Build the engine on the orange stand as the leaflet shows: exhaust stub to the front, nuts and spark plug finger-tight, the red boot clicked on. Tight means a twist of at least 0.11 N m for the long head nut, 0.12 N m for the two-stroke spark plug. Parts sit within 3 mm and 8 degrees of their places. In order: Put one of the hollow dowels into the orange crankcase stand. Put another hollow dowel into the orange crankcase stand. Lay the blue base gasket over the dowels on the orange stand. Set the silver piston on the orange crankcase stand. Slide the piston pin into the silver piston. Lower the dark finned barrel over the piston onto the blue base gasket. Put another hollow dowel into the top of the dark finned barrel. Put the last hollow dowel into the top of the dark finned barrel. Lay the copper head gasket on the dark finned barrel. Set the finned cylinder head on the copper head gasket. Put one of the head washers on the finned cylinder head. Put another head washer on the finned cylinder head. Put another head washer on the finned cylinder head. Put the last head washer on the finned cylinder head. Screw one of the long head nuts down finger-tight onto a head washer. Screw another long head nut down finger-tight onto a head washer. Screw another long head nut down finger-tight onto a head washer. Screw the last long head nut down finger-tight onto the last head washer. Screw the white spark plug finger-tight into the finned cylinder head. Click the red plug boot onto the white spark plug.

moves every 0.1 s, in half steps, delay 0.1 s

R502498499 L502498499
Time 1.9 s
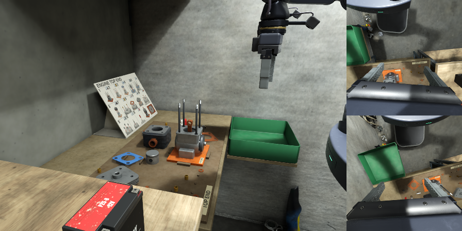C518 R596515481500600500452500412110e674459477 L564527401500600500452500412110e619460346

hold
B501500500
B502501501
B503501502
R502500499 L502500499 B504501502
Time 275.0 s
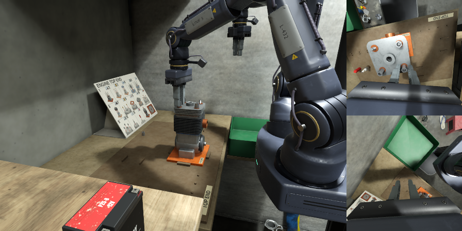C518 R578515527500600501544500410022e617455458 L505554447500600500454500411021e558466397

L501500497500382500500
L501500497500384500500e531510533
L501498497500382500500
L502498499500384500500
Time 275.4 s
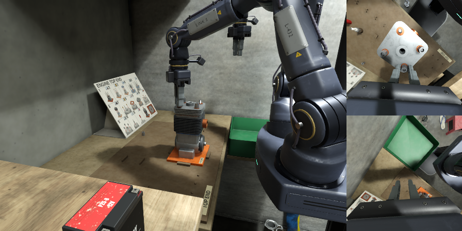C518 R578515527500600501544500410022e617455458 L505554447500600500539500408021e564468404

L501498497500392500479
L501500497501432502500
L501500497501476502500
L501500497500496500500
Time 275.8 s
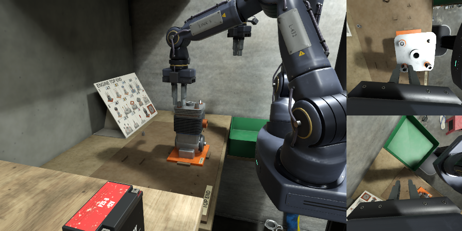C518 R578515527500600501544500410022e617455458 L505554447500600500591500458014e570470410

hold
hold
L501498497500508500500
L501498497500546500500
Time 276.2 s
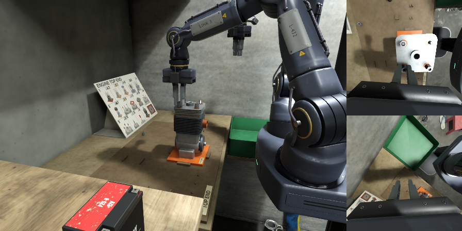C518 R578515527500600500544500410022e617455458 L505554447500600500591500458013e569470410

L501498497500588500500e480490478
L501500497500608500500
L501500497500608500500
L501500497500608500500
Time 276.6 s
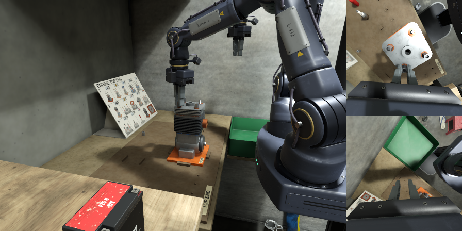C518 R578515527500600500544500410022e617455458 L505554447500600500547500412013e566468405

L501498497500610500500
L501498497500610500500e475494476
L501498497500608500500
L501498497500612500500
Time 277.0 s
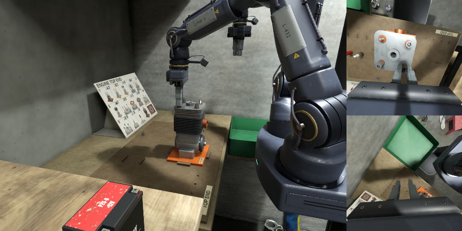C518 R578515527500600500544500410022e617455458 L505554447500600500467500406013e560466399

L501498497500610500500
L501500497500612500500
L502500499500612500500
L502500499500610500500e478504483
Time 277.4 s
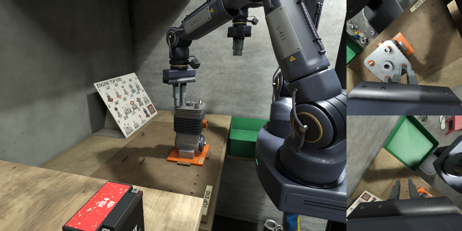C518 R578515527500600500544500410022e617455458 L505554447500600500408500460013e554466393

L502500499500612500500
L502500499500612500500
L502500499500610500500
L502500499500610500500
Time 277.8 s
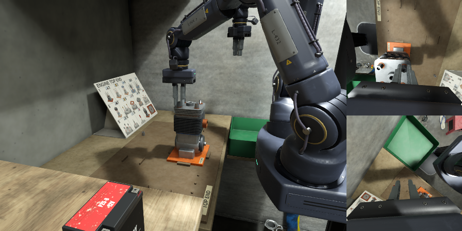C518 R578515527500600501544501410022e617455458 L505554447500600500409500541013e549467388

L502498499500610500500
L502498499500610500500e480506487
L502498499500606500500
L504498499500568500500
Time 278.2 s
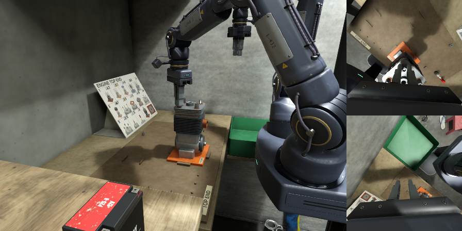C518 R578515527500600500544500410022e617455458 L505554447500600500467500594013e544468384

hold
hold
hold
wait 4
L504498499500540500500
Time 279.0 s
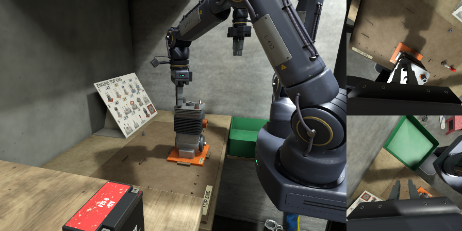C518 R578515527500600501544500410022e617455458 L505554447500600500486500599014e542468383

L504498499500572500500
L501498497500556500500
hold
hold
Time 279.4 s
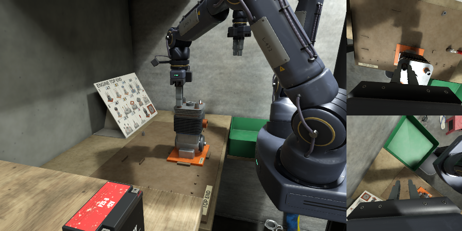C518 R578515527500600501544500410022e617455458 L505554447500600500521500598015e540469381

hold
hold
hold
L500498500
hold
hold
L499498498500500500510
L499498498500500500506
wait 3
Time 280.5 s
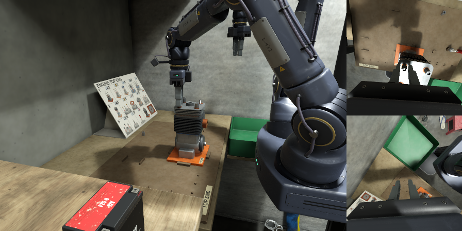C518 R578515527500600501544500410022e617455458 L505554447500600500522500598024e540469382

hold
hold
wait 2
R490498496 L502488499
R473500492 L501472497502498499500
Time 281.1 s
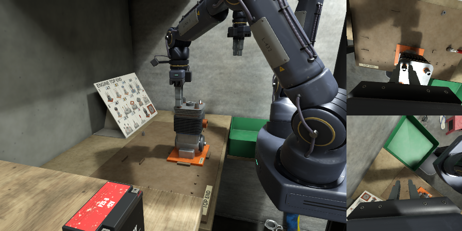C518 R578515527500600501544500410022e617455458 L505554447500600500521500598021e540469382

R447502487500502500500 L500454496502488499500
R423504481498504501500 L501442491500474500500
R415508481499508503500 L501442487498458501500
R416514480499510503500e520510587 L501448480500446500500
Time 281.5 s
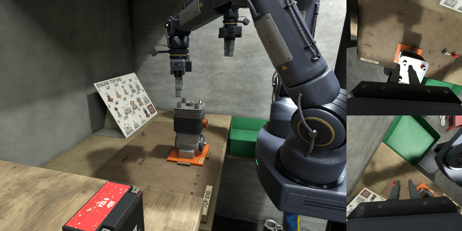C518 R565516524500600500542500409022e617455464 L505544446500600500508500600021e542468380

R425514481499508503500e546530641 L502454478500444500500
R442508485500508504500e553556675 L502466478500452500500
R451506490500508504500e525570663 L500476478500460500500
R450508488500508504500e490560619 L498478475500462500500
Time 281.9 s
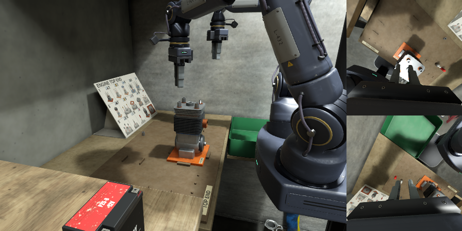C518 R549518520498600499535500406022e625466499 L505534441500600501466499594021e547464376

R442514485501508502503e462546582 L499478470500458500500
R425520481501512502500 L498476453500440500500
R413526477499514503504 L499478444500430500500
R426524478499510503500e427554555 L498488453500440500500
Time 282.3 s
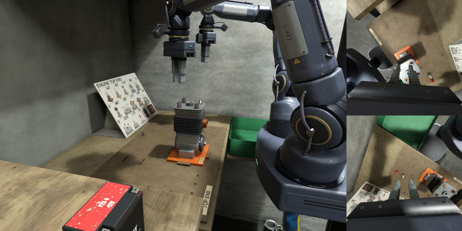C518 R535522517497600499529500404022e617473512 L504530434500600501435499576021e551462372

R450516483501506502500e433590579 L500496463499454498500
R474508493500506504500e444604581 L500498468499462498500
Re469566547 L501498470500464500500
L502498478500476500500
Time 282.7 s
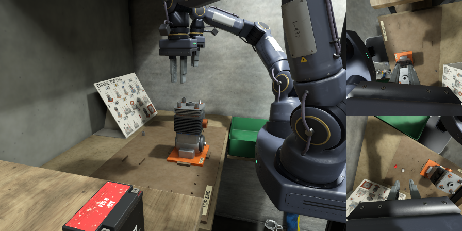C518 R525526515495600498523500403026e602490527 L504530426500600500413500549021e554460367

hold
hold
hold
hold
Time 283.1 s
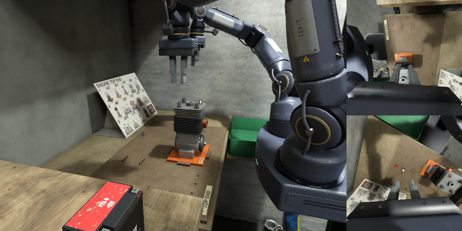C518 R525526515495600499524500403026e601493529 L504529425500600500410500543021e555460366

R502496499
R505490502501502502500
R511482506499504503500
R516472508498506505500e526482490
R522464511499508507500e536472483
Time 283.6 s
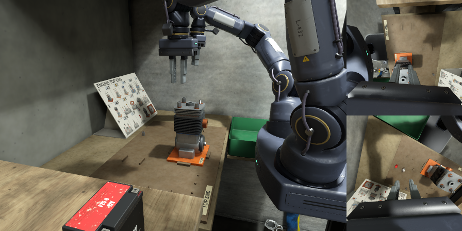C518 R526524516494600499522500402026e603492529 L504529425500600500410500543021e555460366

R527454513499510509500e544468480
R529448514498510512500e548464474
R530440511499510513500e551458466
R532434504501512513500e549454456
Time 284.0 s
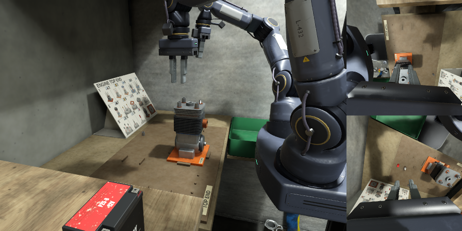C518 R531515519487599498515500401026e612485524 L504529425500600500410500543021e555460366

R530430499503512514500e547450446
R525428492503512514500e543446435
R519428484506512515500e536444423
R509430475507510512500e524444415
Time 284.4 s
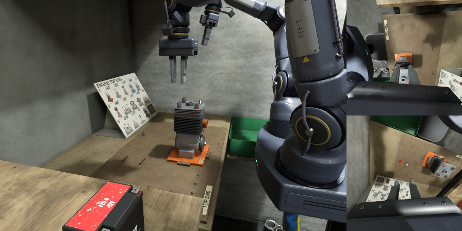C518 R537500520476597501506502400026e623474513 L504529425500600500410500543021e555460366

R497438467509508511500e508446408
R484446459510506509500e493450403
R469458454511506506500e474456398
R453472452510504504500e456462401
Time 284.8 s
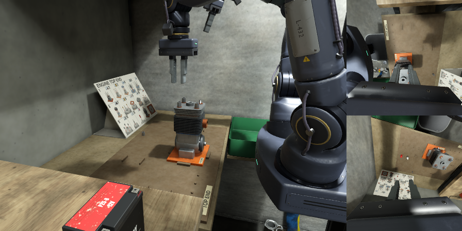C518 R537486514468594509499509400026e625463493 L504529425500600500410500543021e555460366

R437490452509502501500e438470404
R424512455507500497500 L501498497
R416532463507500495500
R413550471504500494500
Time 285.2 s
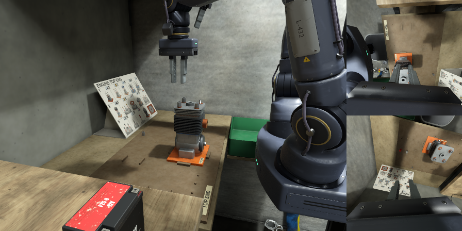C518 R523484503468594516498516401026e612456472 L504529424500600500410500543021e555460366

R409570478500498494500
R414584489497498493500e398524466
R417598497496500491500e393532474
R425606502494500490500e400538488
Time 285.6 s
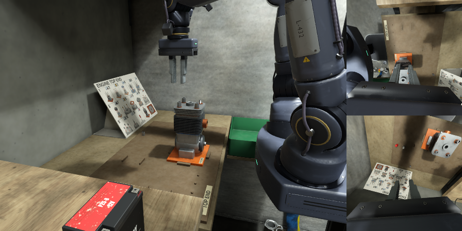C518 R503500499474595516500516401026e590459461 L504529424500600500410500543021e555460366

R433614510492500490500e405544500
R445614514491502493500e417548508
R457610515489502494500e426548515
R467600515489502494500e436546517
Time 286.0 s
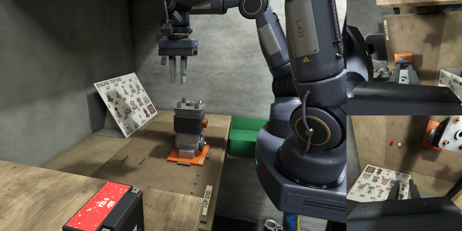C518 R487528501483598509500510400026e565471461 L504529424500600500410500543021e555460366

R476588516490502496500e447542517
R484576513492502497500
R489562511494502496500
R492546507495502498500
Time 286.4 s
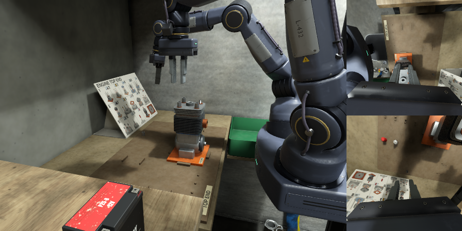C518 R482545504487599503499503400026e557477464 L504529424500600500410500543021e555460366

R498528505496502500500
R501512502
hold
hold
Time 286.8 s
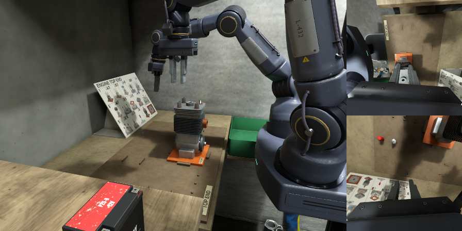C518 R480552505489599500497500400026e554481466 L504529424500600500410500543021e555460366

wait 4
R503498501
hold
hold
R501498497500500500505 L503500497
